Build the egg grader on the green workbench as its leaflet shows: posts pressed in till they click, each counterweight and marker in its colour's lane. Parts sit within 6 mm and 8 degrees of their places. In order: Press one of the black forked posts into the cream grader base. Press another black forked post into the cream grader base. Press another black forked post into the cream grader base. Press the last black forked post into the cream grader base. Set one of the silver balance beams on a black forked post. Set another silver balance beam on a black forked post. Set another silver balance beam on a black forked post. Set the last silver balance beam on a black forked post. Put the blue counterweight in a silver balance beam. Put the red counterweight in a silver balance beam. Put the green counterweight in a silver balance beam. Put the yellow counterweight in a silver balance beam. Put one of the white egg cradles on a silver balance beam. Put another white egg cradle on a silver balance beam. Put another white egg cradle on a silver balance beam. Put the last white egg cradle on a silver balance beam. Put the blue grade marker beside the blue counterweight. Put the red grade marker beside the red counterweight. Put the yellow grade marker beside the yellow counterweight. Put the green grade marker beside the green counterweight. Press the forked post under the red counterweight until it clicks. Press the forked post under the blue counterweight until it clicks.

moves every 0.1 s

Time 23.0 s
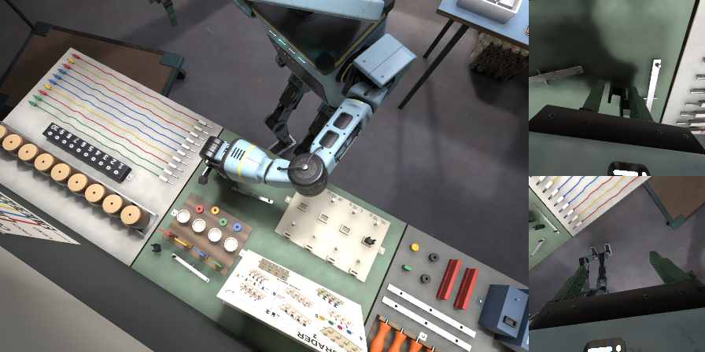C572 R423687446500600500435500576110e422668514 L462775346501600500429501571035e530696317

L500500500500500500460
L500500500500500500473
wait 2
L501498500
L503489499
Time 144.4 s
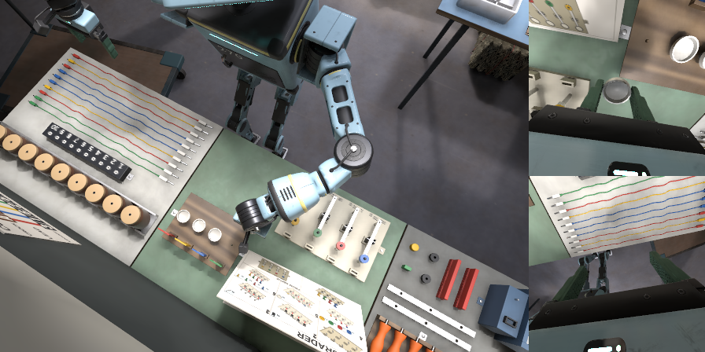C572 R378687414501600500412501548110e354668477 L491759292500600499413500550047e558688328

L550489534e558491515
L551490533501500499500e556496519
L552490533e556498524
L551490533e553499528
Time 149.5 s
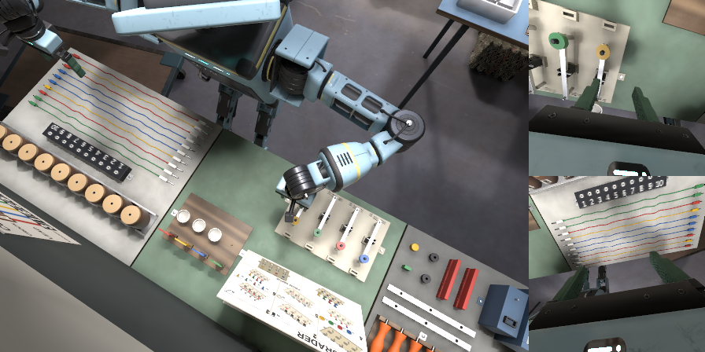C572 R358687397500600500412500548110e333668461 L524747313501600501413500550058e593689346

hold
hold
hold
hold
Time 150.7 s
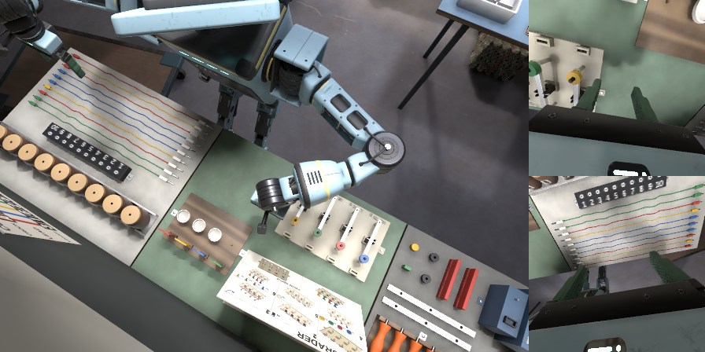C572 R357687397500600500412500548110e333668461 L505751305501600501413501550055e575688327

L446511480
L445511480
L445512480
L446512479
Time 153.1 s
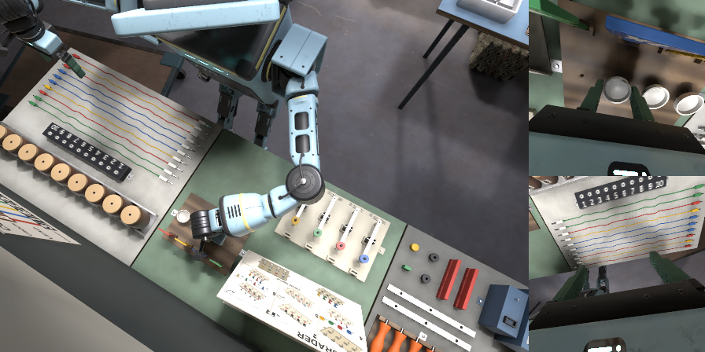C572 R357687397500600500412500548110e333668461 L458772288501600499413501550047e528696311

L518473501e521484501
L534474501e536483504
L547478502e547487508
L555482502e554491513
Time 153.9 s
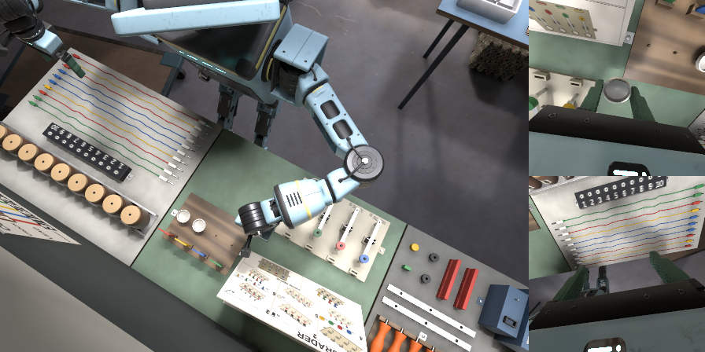C572 R357687397501600500412501548110e333668461 L493755289500600499413500550047e566688322

L560492502
L561493502
L561493503
L560493503
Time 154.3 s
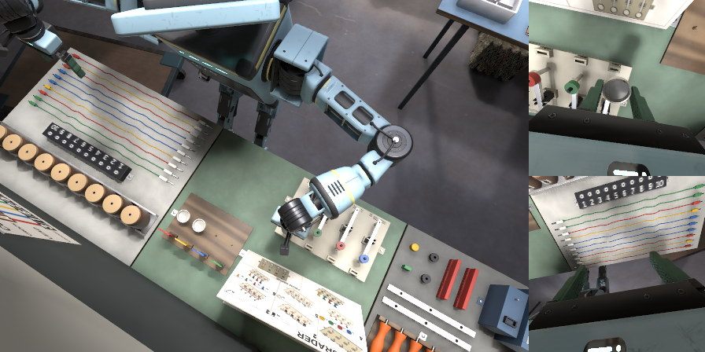C572 R358687397500600500412501548110e333668461 L523751291500600499413500550047e585689337

L561494502
L560494502
L562495503
L561496503e519506533
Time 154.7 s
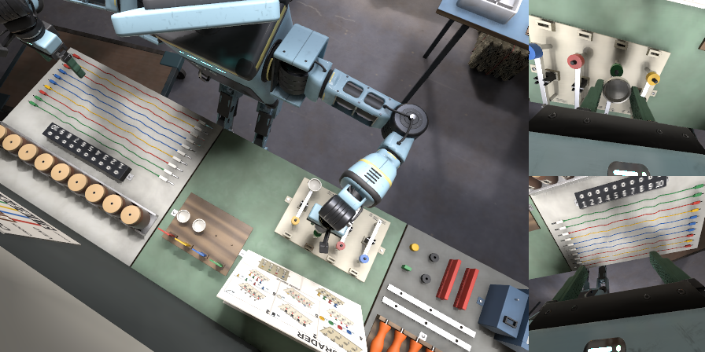C572 R358687397500600500412501548110e333668461 L549748292500600500413500550047e597690353

L562497503e516508530
L561497502e513506527
L560497502e509503522
L560501503e507503519
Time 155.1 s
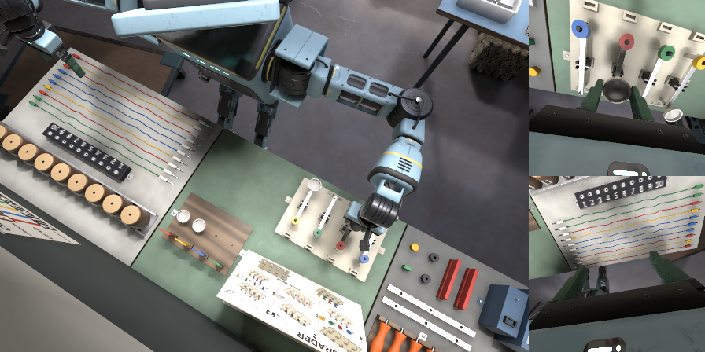C572 R358687397500600500412501548110e333668461 L576747293499600500413499550047e603693365

L555505503501500499500e505504515
L547508502e503503510
L531512501
L516515500
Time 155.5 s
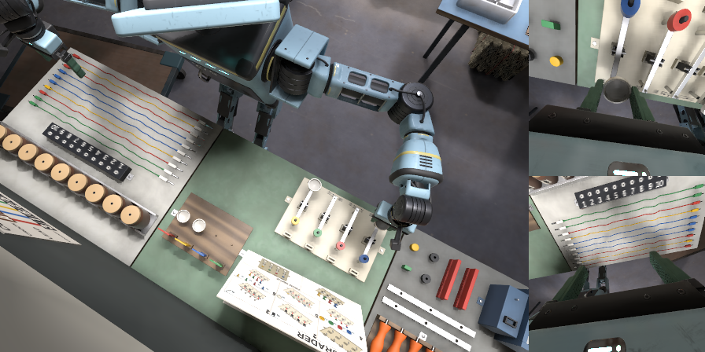C572 R358687397500600500412500548110e333668461 L596751294499600501413499550047e604694370

L506510500
hold
hold
hold
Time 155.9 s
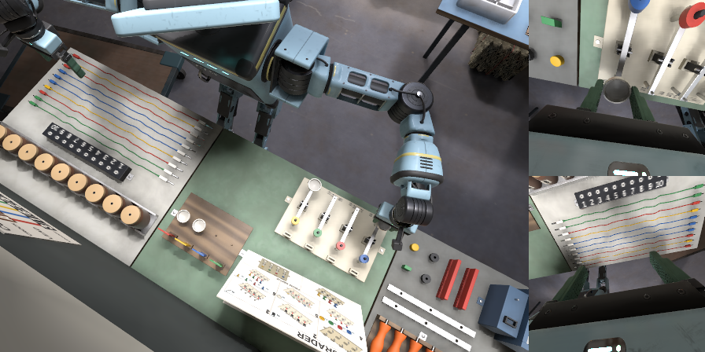C572 R357687397500600500412500548110e333668461 L597753294500600501413500550047e604694370

L502503506499500500500
L505506512
L504507510
L501507504
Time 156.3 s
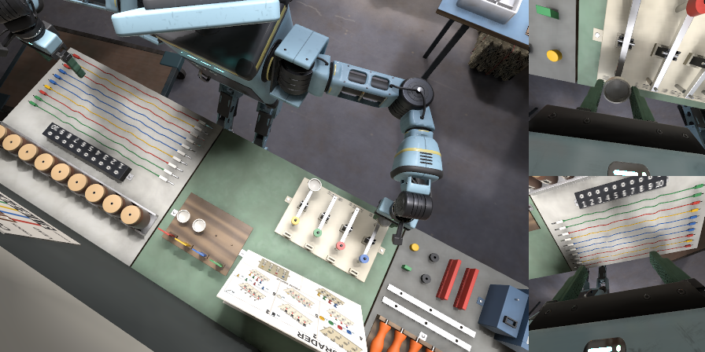C572 R358687397500600500412500548110e333668461 L598756297500600500413500550047e605694374

L500508500
L500509499
L500509500
L500508500
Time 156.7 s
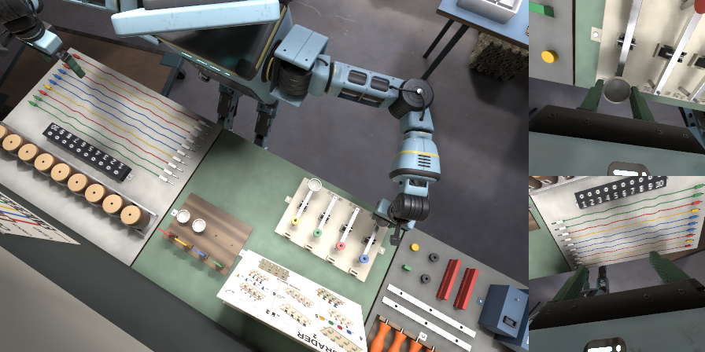C572 R358687397500600500412500548110e333668461 L598759297500600500413500550047e605694374

hold
hold
hold
L500500500500500500511
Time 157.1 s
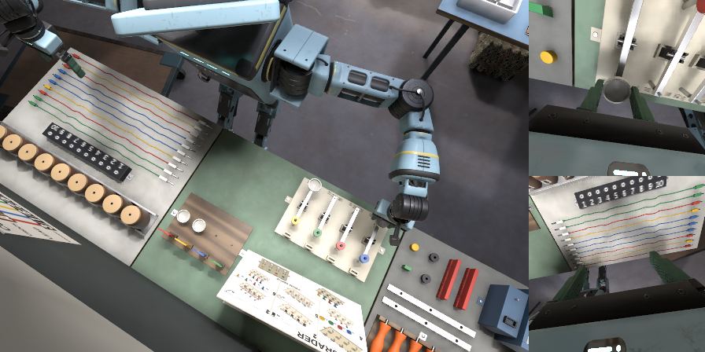C572 R357687397500600500412500548110e333668461 L598760297500600500413500550047e605694373

hold
hold
hold
L499494500
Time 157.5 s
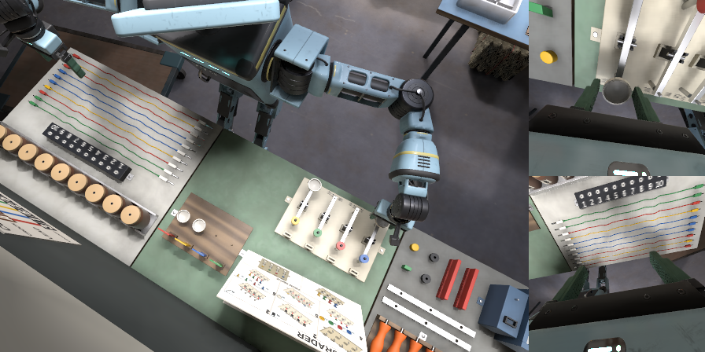C572 R358687397500600500412500548110e333668461 L598760297500600500413500550058e605694373

L498483500e501503503
L489477500
L474478499
L459483499500500500497
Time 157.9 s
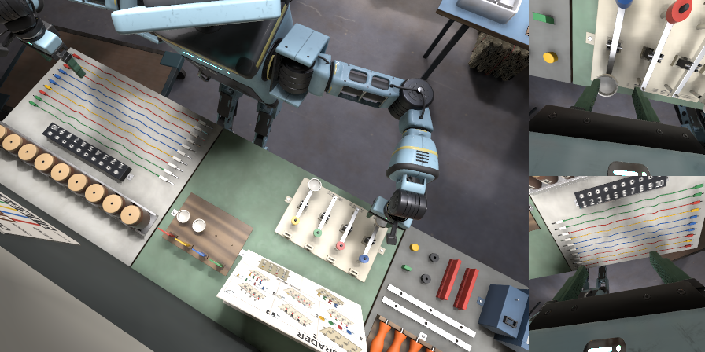C572 R358687397500600500412500548110e333667461 L593752297500600500413500550058e605694373

L447487499
L441493499e495499482
L438496499e492499477
L439498499e490497473
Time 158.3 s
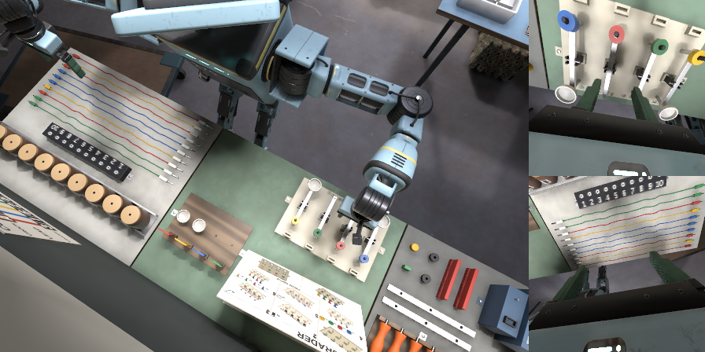C572 R358687397500600500412500548110e333668461 L565748297501600499413501550055e603693366

L438499500
L439501500
L438502500
L438503499
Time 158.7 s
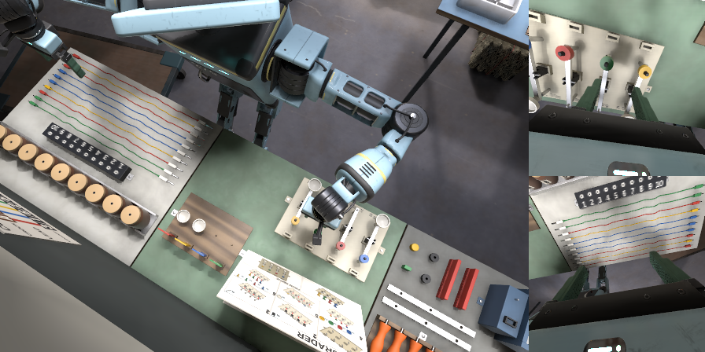C572 R358687397500600500412500548110e333668461 L542748297501600499413501550055e596691352

L439503499
L439503500
L438504500e464491460
L439505499e460492462
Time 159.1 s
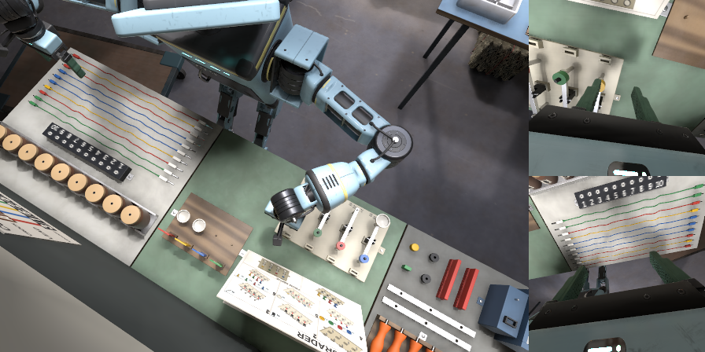C572 R358687397500600500412500548110e333668461 L515750297501600500413501550055e582688334

L439504499e455495464
L440505500e454497468
L439506500e448498470
L440507500e447500474
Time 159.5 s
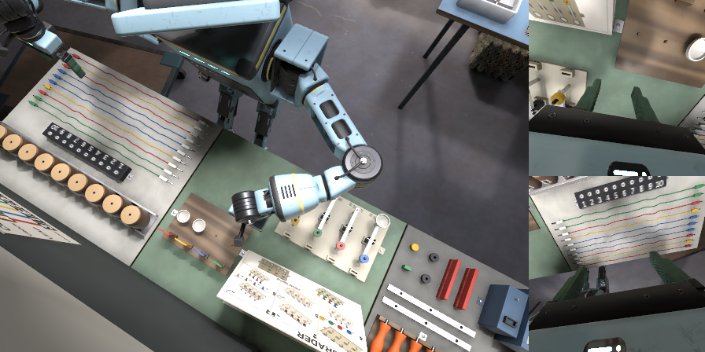C572 R358687397500600500412500548110e333668461 L486752296501600499413501550055e562686319

L439507499e445501478
L439509499e445503483
L440510500e442505487
L442513500e444508492
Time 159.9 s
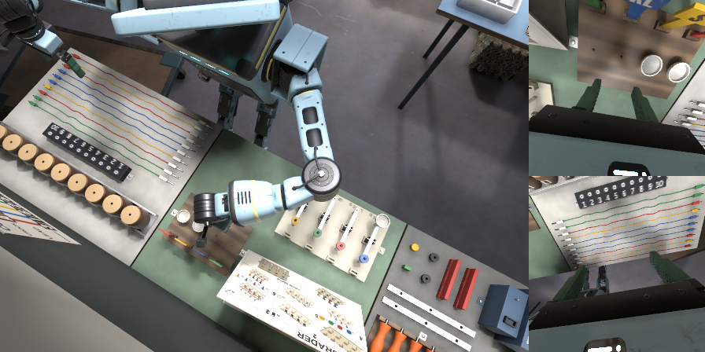C572 R358687397500600500412500548110e333668461 L459757296501600499413501550055e537687311

L447516500e448510496
L459516499
L474518500
L487512499
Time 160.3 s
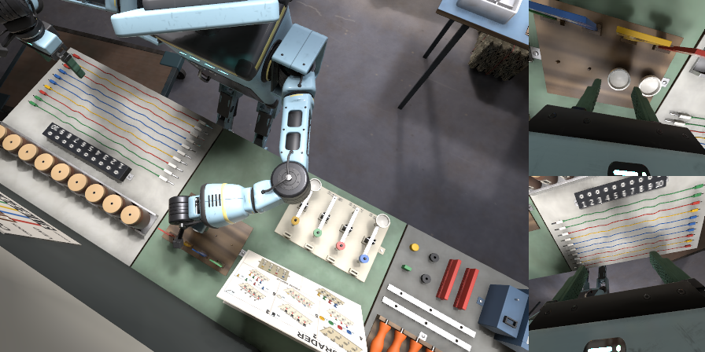C572 R357687397500600500412500548110e333668461 L444763296501600499413501550055e518692310

L495507500
L499502500
hold
hold
hold
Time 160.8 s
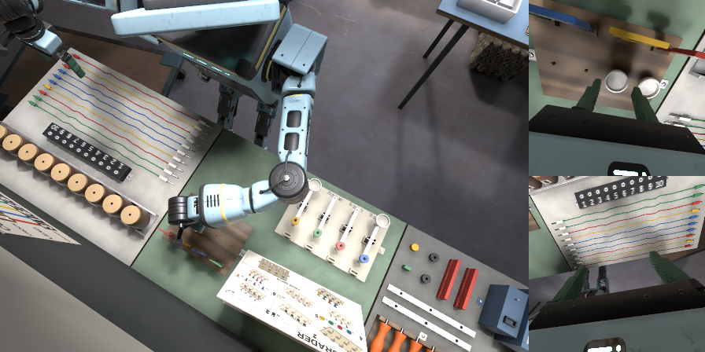C572 R358687397500600500412500548110e333668461 L443765296501600499413501550055e517693311

L501509499
L500518499501500500500
L500520499
L500515499
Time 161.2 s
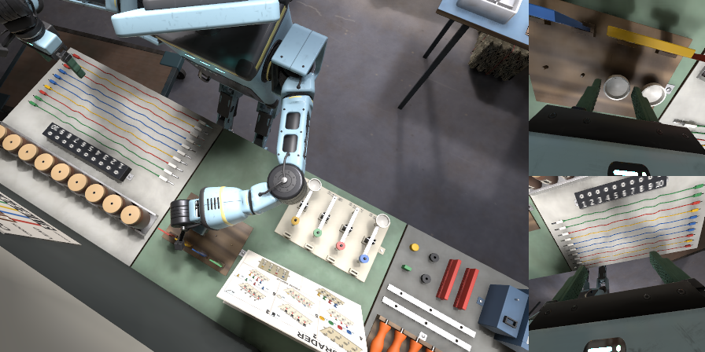C572 R358687397500600500412500548110e333668461 L443770296501600500413501550055e516696311

L501510500
L501506501500500500460
L500502500500500500460
L500500499500500500460
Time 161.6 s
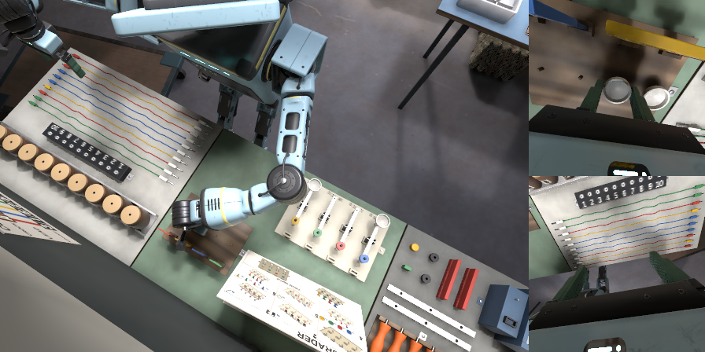C572 R358687397500600500412500548110e333668461 L443773296501600500413500550047e516698311

L500500500500500500490
L500498500500500500490
L501489500500500500490
L504478500e507485499
L516473501
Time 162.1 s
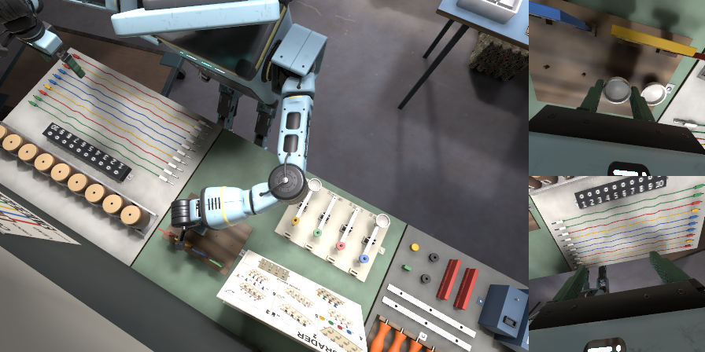C572 R357687397500600500412500548110e333668461 L444769296500600500413500550047e517695311

L531474502
L546478503
L553481503
L557485504e555490508
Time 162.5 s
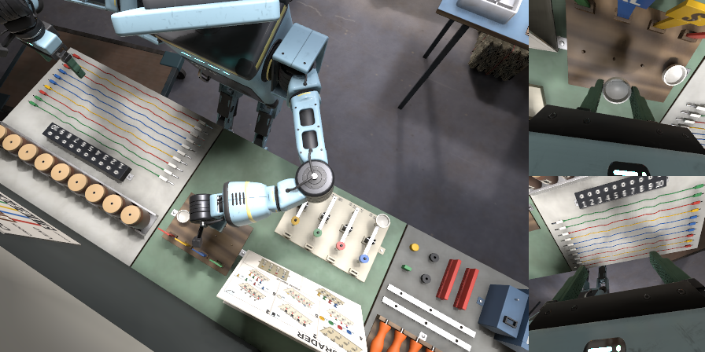C572 R358687397501600500412501548110e333668461 L462758297500600500413500550047e536689311

L558487504e555491513
L559489504e557494518
L559490503e554497522
L560493504e553500526
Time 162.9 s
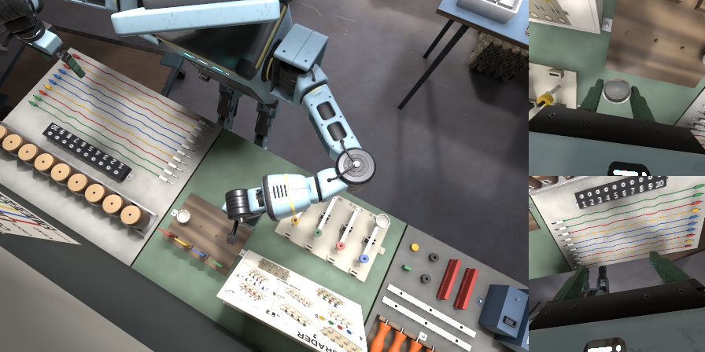C572 R357687397501600500412501548110e333668461 L487754299500600500413500550047e561687319

L559492503e550501530
L560493504e548503534
L559493503e545503537
L559495504
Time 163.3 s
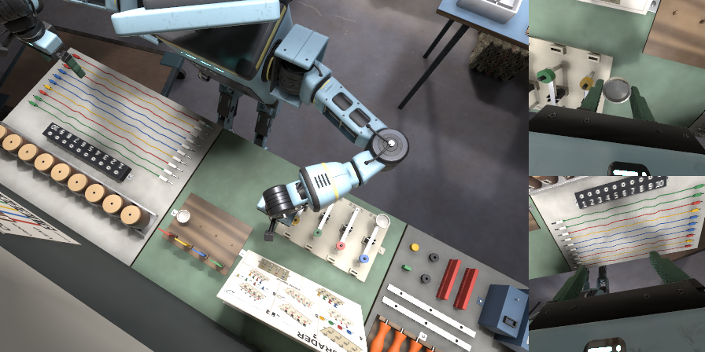C572 R358687397500600500412501548110e333668461 L510751300500600500413500550046e582688333

L560493503
L560495504
L559496504
L559496504
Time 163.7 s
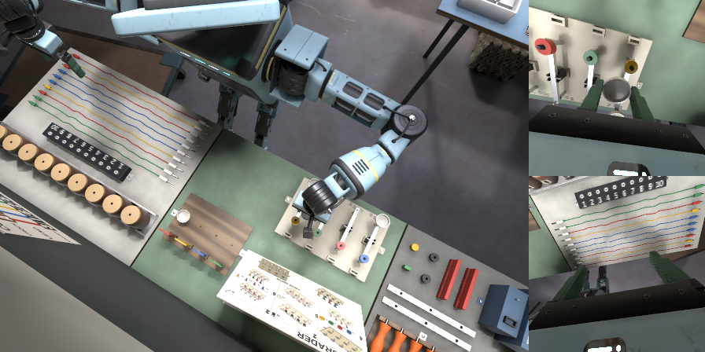C572 R358687397500600500412501548110e333668461 L539748302500600500413500550046e597691353

L559497504
L560499504e517508539
L559501504e512509535
L553505503e508508527
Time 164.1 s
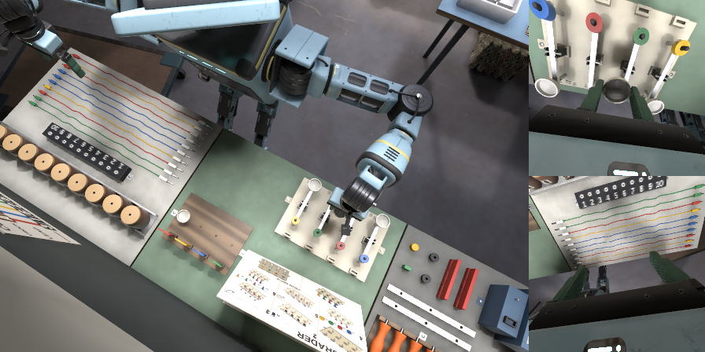C572 R358687397500600500412501548110e333668461 L564747304500600501413499550046e604694370

L545508502500499499500
L530513501
L514515501500500499500
L505510500
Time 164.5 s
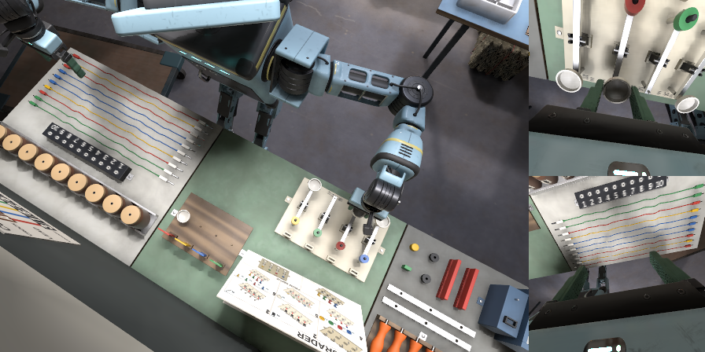C572 R358687397500600500412500548110e333668461 L578752304500600501413500549046e606695376

hold
hold
hold
L504502507499500500500
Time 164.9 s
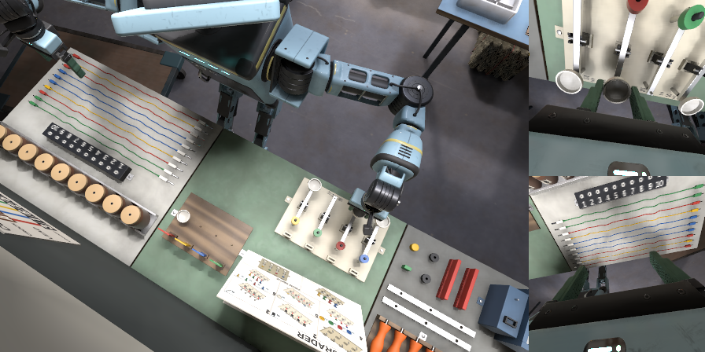C572 R358687397500600500412500548110e333668461 L578753304501600501413500549046e606695376

L507505512498500500500
L506507509
L502507503
L500508500
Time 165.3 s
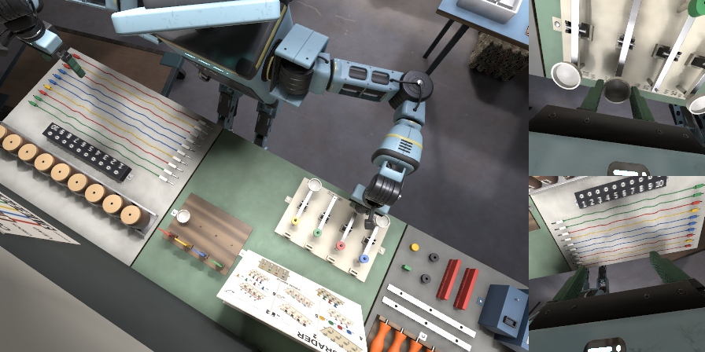C572 R358687397500600500412500548110e333668461 L580756308500600499413501550046e607695381

L500509500
L500509500
L500508500
hold
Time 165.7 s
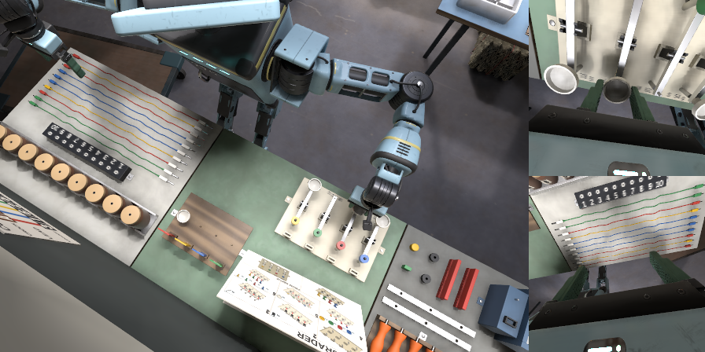C572 R358687397500600500412500548110e333668461 L580760308501600499413501549046e607695380

L500501499
hold
hold
L500500500500500500512
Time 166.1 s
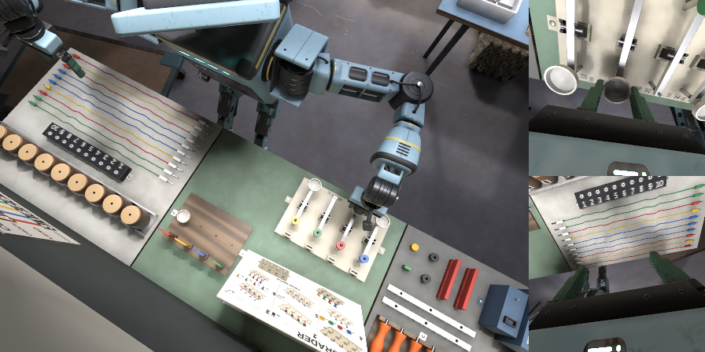C572 R358687397500600500412500548110e333668461 L580760308501600499413501549046e606695380

hold
hold
hold
L500499500
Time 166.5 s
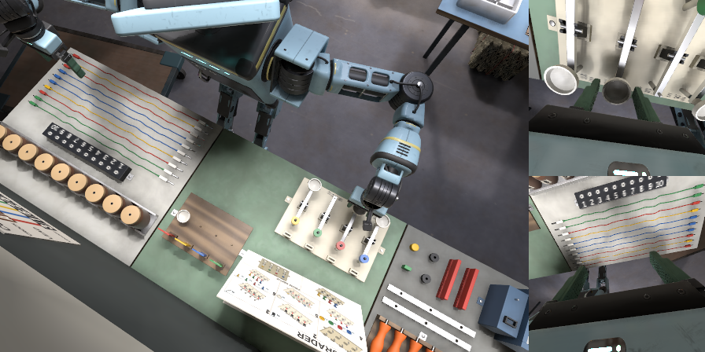C572 R358687397500600500412500548110e333668461 L580760307501600499413501549058e606695380

L499489500e500502501
L495479500e500502501
L483478500e499501495
L468481499
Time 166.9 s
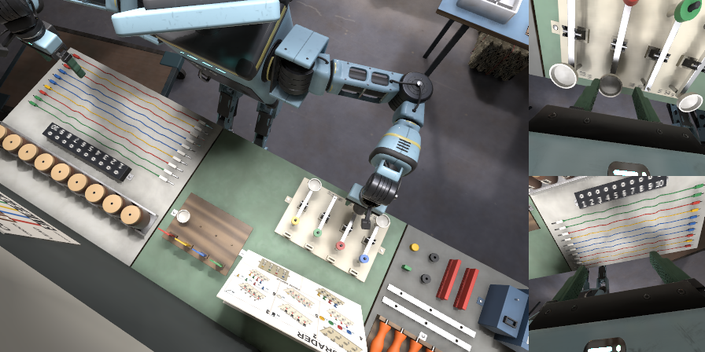C572 R358687397500600500412500548110e333668461 L575752308501600499413501549058e606696380

L453485498
L444491499
L440495498
L440498498
